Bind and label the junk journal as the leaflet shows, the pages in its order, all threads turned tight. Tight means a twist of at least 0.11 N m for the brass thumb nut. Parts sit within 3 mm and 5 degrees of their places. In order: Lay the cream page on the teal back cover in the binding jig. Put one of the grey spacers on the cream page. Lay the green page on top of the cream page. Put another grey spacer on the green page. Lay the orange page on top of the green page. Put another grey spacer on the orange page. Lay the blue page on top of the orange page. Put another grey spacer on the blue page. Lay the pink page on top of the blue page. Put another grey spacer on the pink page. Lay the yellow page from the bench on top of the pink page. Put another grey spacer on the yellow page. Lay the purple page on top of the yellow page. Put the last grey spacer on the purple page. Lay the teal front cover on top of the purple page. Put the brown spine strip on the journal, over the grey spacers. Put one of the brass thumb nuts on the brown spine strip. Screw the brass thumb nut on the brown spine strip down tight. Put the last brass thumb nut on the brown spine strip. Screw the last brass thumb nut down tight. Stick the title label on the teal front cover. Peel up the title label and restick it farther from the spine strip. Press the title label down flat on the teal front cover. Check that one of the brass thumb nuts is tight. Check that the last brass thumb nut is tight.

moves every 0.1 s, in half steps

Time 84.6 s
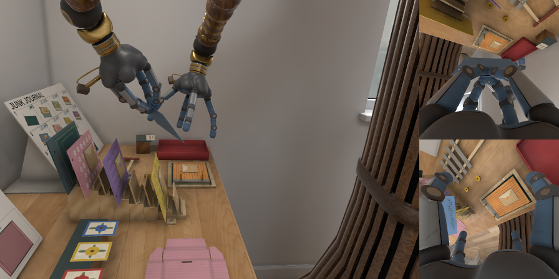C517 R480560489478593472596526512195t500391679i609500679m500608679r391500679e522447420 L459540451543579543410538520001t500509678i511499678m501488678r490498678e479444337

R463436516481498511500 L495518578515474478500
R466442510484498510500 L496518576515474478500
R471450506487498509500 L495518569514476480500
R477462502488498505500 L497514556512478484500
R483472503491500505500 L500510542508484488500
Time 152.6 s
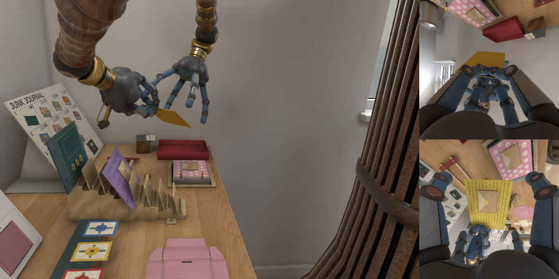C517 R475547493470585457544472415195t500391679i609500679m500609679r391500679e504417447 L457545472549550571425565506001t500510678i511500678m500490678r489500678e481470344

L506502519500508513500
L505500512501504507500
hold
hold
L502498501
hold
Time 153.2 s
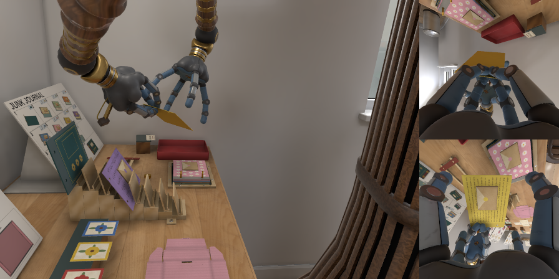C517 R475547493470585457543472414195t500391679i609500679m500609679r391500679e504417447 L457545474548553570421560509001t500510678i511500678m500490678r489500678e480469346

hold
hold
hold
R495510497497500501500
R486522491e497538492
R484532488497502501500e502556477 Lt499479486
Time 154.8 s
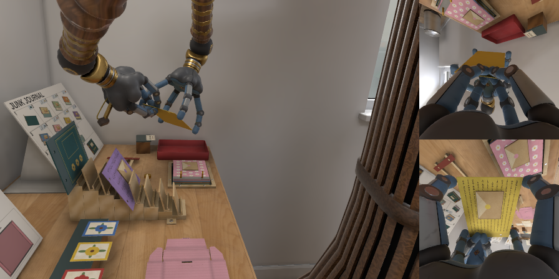C517 R470556489469584455543470415177t500402679i598500679m500598679r402500679e505427443 L457545474549553569421560510001t500510678i511500678m500490678r489500678e480470346

Rt500507500i489500500m500489500r511500500 Lt499479486
Rt500500501i500501500m499500500r500501500 Lt499479486
Rt500497501i496499501m499496501r504501501 Lt499479486
Rt500499501i494498502m499493502r507501502 Lt499479486
Ri493499502 Lt499479486
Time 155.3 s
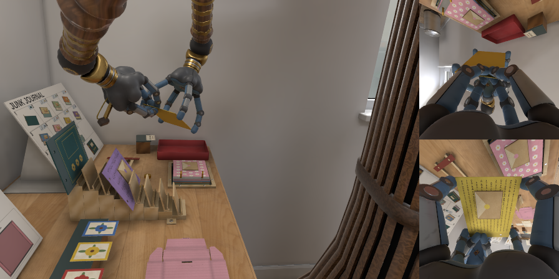C517 R470556489469584455543470415174t500401680i595500680m501595679r405499679e505427443 L457545474549553569421560510001t500510678i511500678m500490678r489500678e480470346

Rt500505500i491500501m499490501r510501501 Lt499479486
Lt499478486
Lt499478486
Rt500504501i494498500m497493501 Lt499478485
Ri494497501m496493501r508503501 Lt499478485
Lt499478485
Lt499478485
Ri494496501m496493501r508504501 Lt499478485
Lt499483489i479498486m502523485r523503484
Lt500494497i493499496m501508496r508502496
Lt500501500i501500500m500499500r499500500
Ri494496501m495493501 Lt500501500i501500500
Lt500502499i501500499m500499499r499501499
Lt500502499i502500499m501499499r499501499
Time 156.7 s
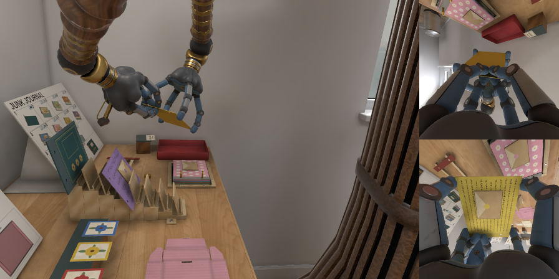C517 R470556489469584455543470415171t500402680i592501680m502593679r406498679e505427443 L457545474549553569421560510006t500513679i513500678m499487679r487500679e480470346

Ri495495500m494493501r508505501 Lt500505499i506500499m501495499r495501499
Lt500510500i511500500m501490499r490500499
Li508500501m501490500r491500500
Lt500504501m500494501r495500501
R505500503 L502498501i501500501m500498501
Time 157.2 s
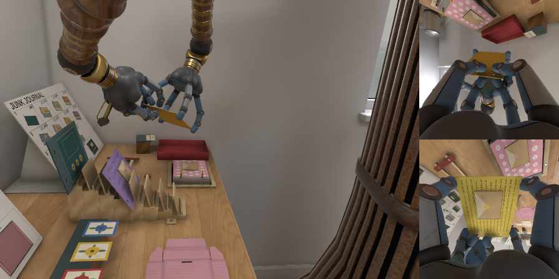C517 R470556489469584455543470415171t500402680i593500679m501593679r406498679e505427443 L457545474549553569421560510026t500523679i522500678m500477678r477500678e480470346

R513508511 L497490492499500502500
R521518517503498499500 L493480479498502504500t500501500i501500500m500499500r499500500
R529530510511490496500 L487476463496508509500i501500500
R533538501519482494500 L485480453492514516500
R530540493524478492500 L487490449488520521500
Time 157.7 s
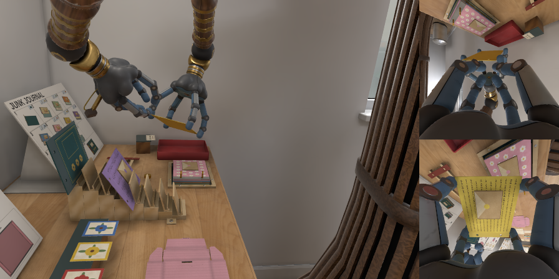C517 R476564491476589461550477416171t500402680i593500679m501593679r406498679e506433440 L454541465548560563416553513028t500523679i523500679m500476678r476500679e479463342

R529538487527476491500 L487498454485522522500
R527538486529476492500 L488500456484522523500
R528538489529476492500 L487502458484522523500
R528538489527476491500 L489502459484524523500
R528538489527476491500 L491502460484524523500
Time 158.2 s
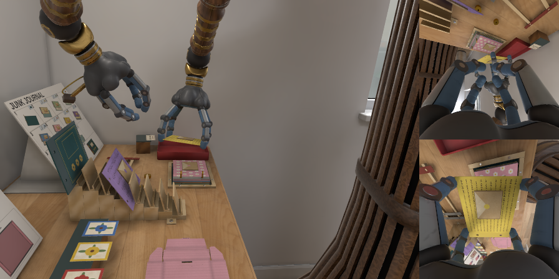C517 R484575488491598481567492426171t500402680i593500679m501593679r406498679e517442424 L449543451545578543411537526028t500523679i524500679m500476678r476500679e476450343

R527540486527478491500 L489502459486522524500
R526544488526480493500 L490502457486522524500
R520550492521484494500 L491502455484522523500
R512554495512488497500 L490502457484522523500
R507544499505494498500 L489502459484522523500
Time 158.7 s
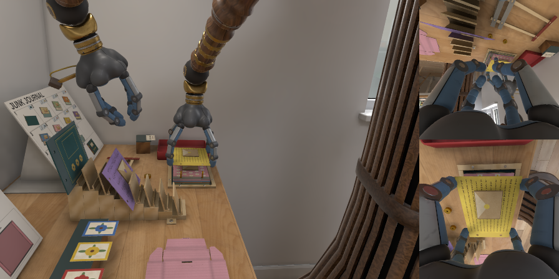C517 R489587485498600498577500437171t500402680i593500679m501593679r406498679e529454413 L446544439534590526411522539028t500523679i524500679m500476678r476500679e476437343

R504526502 L489502459484524523500
R502510501 L492502458484524523500
L492502458486522524500
L491504455486520524500
L491510460486520520500
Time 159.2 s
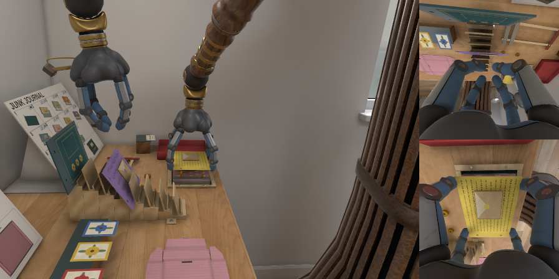C517 R489591485499600499578500437171t500402680i593500679m501593679r406498679e530457414 L441547425514599506418509557028t500523679i524500679m500476678r476500679e476426342

L492528471491516509500
L494542486496508500500
L495538493497502496500
L498522499500502496500
L502508501
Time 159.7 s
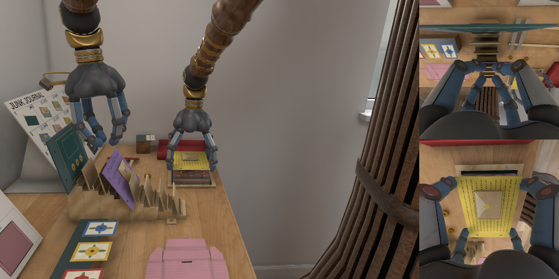C517 R489591486499600499578500437171t500402680i593500679m501593679r406498679e530457414 L439555422516599502422511562028t500523679i524500679m500476678r476500679e475430344

R504498502 L504500502
hold
hold
hold
hold
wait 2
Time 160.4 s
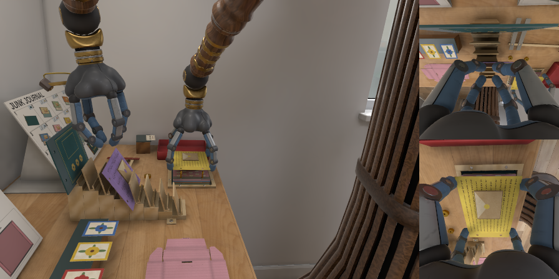C517 R489591486499600499578500437171t500402680i593500679m501593679r406498679e530457414 L439555422515599502422511562028t500523679i524500679m500476678r476500679e475430344

R502502501502498501500 L502512501498498499500
R502508501 L500528500499498497500
R502512501 L501542503500500496500
R502514501 L503546504501500494500
R502514501 L510540503
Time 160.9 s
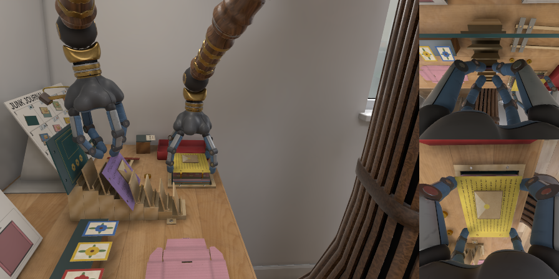C517 R489594486499600500578501438171t500402680i593500679m501593679r406498679e530459414 L439564422519598502422514561028t500523679i524500679m500476678r476500679e474438347

R502512501t500503501i495497501m496495501r506504501 L513528502501500498500
R504506502t500501500i498499500m499498500r502502500 L516516503500500496500
Rt500499500i501500500m500501500r499500500 L516506503501500494500t500497500i498500500m500502500r502500500
R504500502t500499500i502500500r499500500 L516500503502500492500t500495500i496500500m500504500r504500500
Rt500498500i502499500m499502500r498500500 L517498502502500492500t500495500i496500500r505500500
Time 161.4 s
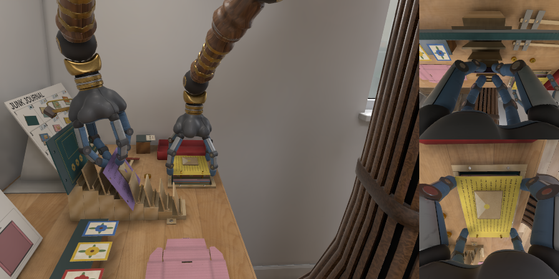C517 R489595486498600500578501438174t500400679i594501679m502595679r405498679e530460414 L443568422524597503423517561024t500521679i522500679m500478679r478500679e474443347

Rt500498500i503499500m499503500r498500500 L516494503501500494500t500495500i495500500m500504500r505500500
R502498501t500495500i507499500m499507500r494501500 L516492503501500494500t500495500i495500500m500504500r505500500
Ri507500500m499507500r494502500 L516492503501500494500t500495500i495500500m500504500r505500500
Rt500499500 L516492503500500496500t500495500i495500500m500505500r505500500
L510494503499500497500t500495500i495500500m500505500r505500500
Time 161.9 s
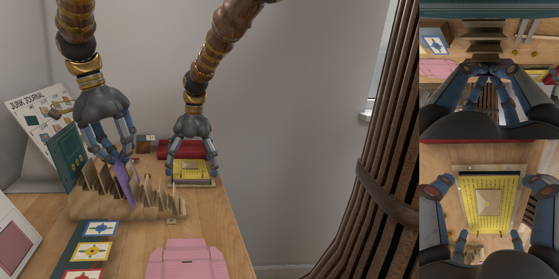C517 R489595485498600500578501438187t500395679i602500679m501602679r398499679e530460414 L446567423530595504424521562012t500514679i516500679m500483679r484500679e475443346

Li495500500m500505500r506500500
Lt500500499i494500500m500505500r501500500
Lt500501499i493500499m500500499r500500499
Lt500493497i492500495m500507496r509500495
Lt500484492i481499487m500518488r522501487
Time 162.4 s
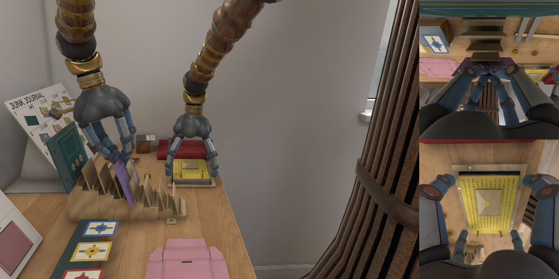C517 R489595485498600500578501438187t500397679i603500679m501603679r397500679e530460414 L447567423531595504424522562007t500513679i511501681m499486679r486500680e475444347

Lt500478486i471500478m501529480r532501479
Lt500477485i468501476m500531478r533501477
hold
Lt500479486r531501478
R502496501 L502496501i470501478
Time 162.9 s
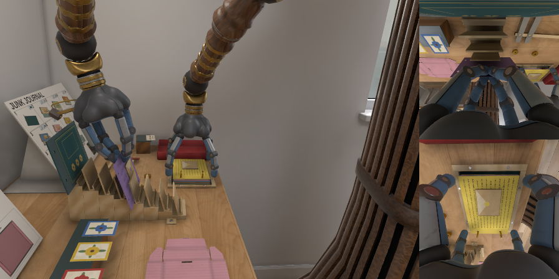C517 R489595485498600500578501438187t500397679i603500679m501603679r397500679e530460414 L447567423531595504424522562001t500509678i510499679m500488678r489499679e475444347

R502484501 L496488500
R496470498500498500500t500503500i497500500m499498500r503500500 L489474499
R474458481500490500500t500509500i492500500m499492500r508500500 L485454499500500504500
R450452465500484500500t500512500i488500500m500489500r512500500 L485436499498500508500
R433456454500480500500i488500500m500489500r512500500 L487424500499500511500
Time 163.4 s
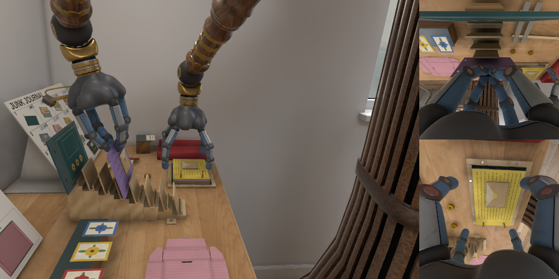C517 R483587481498600499582501443170t500405680i595500679m500595679r405500679e531454412 L443558422527596503424520562001t500509678i510499679m500488678r489499679e475437345

R426466451500476500500t500506500i488500500m500489500r512500500 L488418501498500513500
R419478452500472500500t500504500i488500500m500489500r512500500 L493408496497500514500
R413488455500470500500t500505499i488500500m500489500r512500500 L499404488497500516500
R411500459500468500500t500507499i495500500m500490500r505500500 L511422459497500514500i470502479m501530479e526422461
R412508461500466500500t500508500i496500500m500496500r504500500 L520448432500500509500
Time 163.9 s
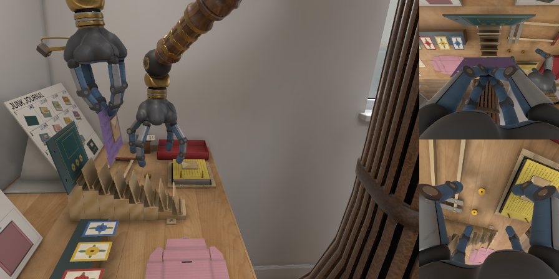C517 R462582469500600500593500464147t500414679i578500679m500581679r422500679e528453414 L441536419515599502422510561001t500509678i510499679m500488678r489499679e480414338

R410512465499466502500t500509500m500497500 L521468426500500504500
R411516463499466502500t500499500i494500500m500496500r506500500 L517480437499500502500t501478485
R412516466499468502500t500499500i499500500m500498500r501500500 L513488460
R417516470499470502500t500503500 L509492478
R433518478498474504500t500505500i496500500m500495500r504500500
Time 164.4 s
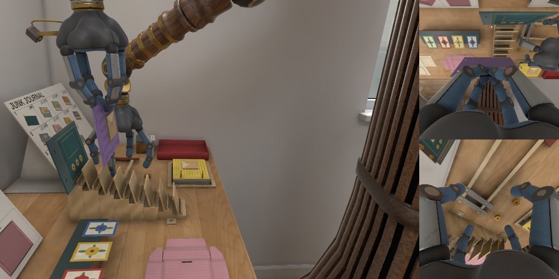C517 R434586458501600501600499499135t500420679i575500679m500575679r425500679e519463427 L445530403511599502421507561001t500509678i510499679m500489678r490499679e487407326

R454520484498482504500t500502500i501500500m500501500r499500500
R478520491498492504500t500501500m500501500 L504498502
R495518496
hold
R504500500497500501500 L504498500499500502500t501478485i471503479r531502478
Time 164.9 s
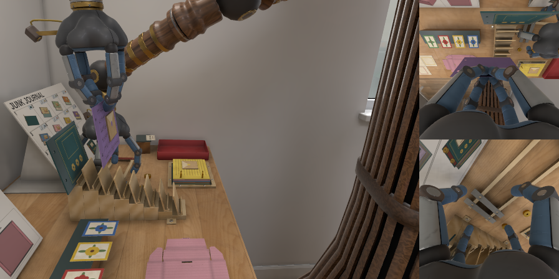C517 R427591455500600501600500507131t500424679i575500679m500575679r425500679e516468433 L445529402511599501421508561001t500509678i510499679m500489678r490499679e487407325

R504500502 L504498502
hold
Lt501478485
Lt501478485
Lt501478485
Lt501478485
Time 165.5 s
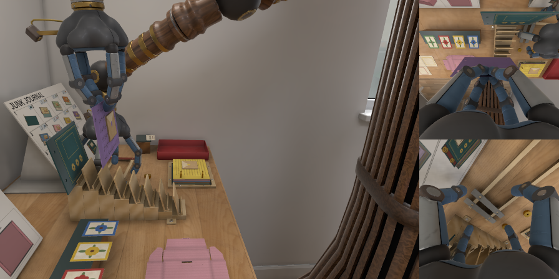C517 R427592455500600500600500507131t500424679i575500679m500575679r425500679e516468433 L445529402510599501421507561001t500509678i510500679m500489678r490499679e487407326

Lt501477485
Lt502477485
Lt502477484
Lt502477484r531502477
R503496504 Lt502477484
Lt502477484
Lt502477484
Lt502477484
Lt502477484
Lt502477484
R504504502 Lt502477484i472503480
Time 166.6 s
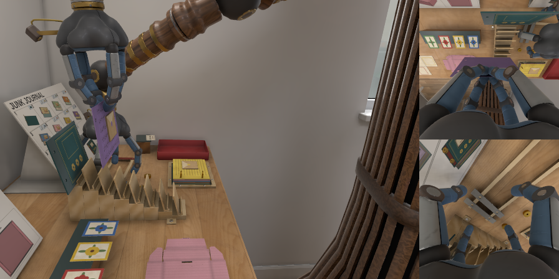C517 R427591455500600500600500507131t500424679i575500679m500575679r425500679e516468433 L445529402510599501421507561001t500509678i510500679m500489678r490499679e487407326

R504516502 Lt502477484
R504528502 Lt502477484m501529479
R503536504 Lt502477484i471503479
R501532503 Lt502477484r531502478
R501522503 Lt502477484
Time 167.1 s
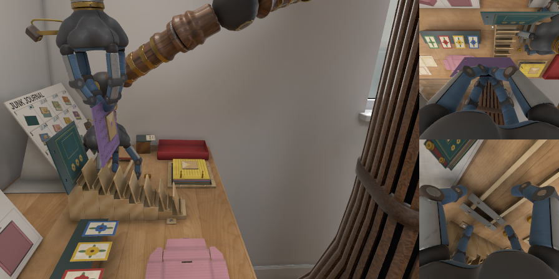C517 R427599456501600500600499507131t500424679i575500679m500575679r425500679e515473438 L445529402510599501421507561001t500509678i510500679m500489678r490499679e487407326

R504512502 Lt502477484i472504480
R504502500 Lt502477484
Lt502477484
Lt502477484
Rt500505500i495500500m500495500r505500500 Lt502477484
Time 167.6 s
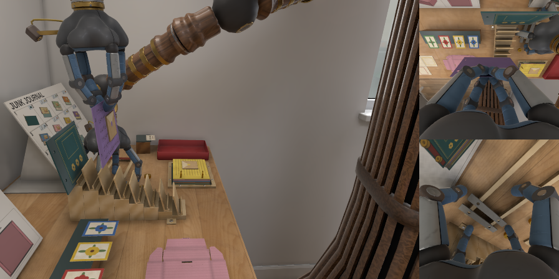C517 R427601455500600500600500507131t500424679i575500679m500575679r425500679e515474438 L445529402510599501421507561001t500509679i510500679m500489678r490499679e487407326

Lt502477484
Rt500505500i495500500r505500500 Lt502476484
Rt500501500i499500500m500499500r501500500 Lt502476484
Rt500504500i494500500m500494500r506500500 Lt503476484
Rt500502500i498500500m500498500r502500500 Lt503476483
Rt500503500i496500500m500496500r504500500 Lt503476483
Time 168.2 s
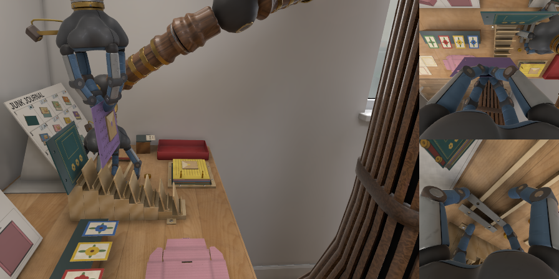C517 R427601455500600500600500507118t500430679i569500679m500569679r431500679e515474438 L445529402510599501421507561001t500509679i510500679m500489678r490499679e487407326

Rt500506499i493500499m500492499r507500499 Lt503476483
Rt500505499m500493499 Lt503476483
Rt500505499m500493499 Lt503476483
Rt500504500i499500500m500495499r500501500 Lt503476483
Rt500503500i502500501m500496500r498500501 Lt503476483
Ri503500501m500497500r497500501 Lt503476483
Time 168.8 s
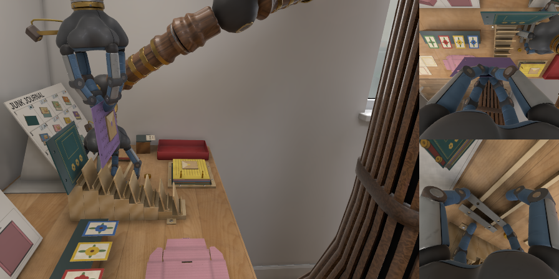C517 R427601455500600500600500507116t500432679i563500679m500568679r437500679e515474438 L445529402510599501421507561001t500509678i510500679m500489678r490499679e487407326

R504488502t500502500m500498500 Lt503476483
R504474502i502500500r498500500 Lt503476483m501529480
R521460503i502500500 Lt503476483r530502478
R554452513 Lt503476483i473504481
R582456518502498501500t500502500m500498500r499500500 Lt503476483
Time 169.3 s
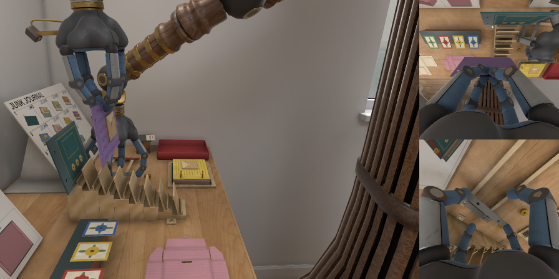C517 R435592457499600499600501508117t500432679i565500679m500568679r435500679e518467430 L445530402510599501421508561001t500509678i510500679m500489678r490499679e487407326

R598466519 Lt503476483
R603476521501498498500i501500500e542474445 Lt503476483
R605482522t500501500r499500500 Lt503476483
R606486520501498498500 Lt503476483
R607490517501496498500 Lt503476483
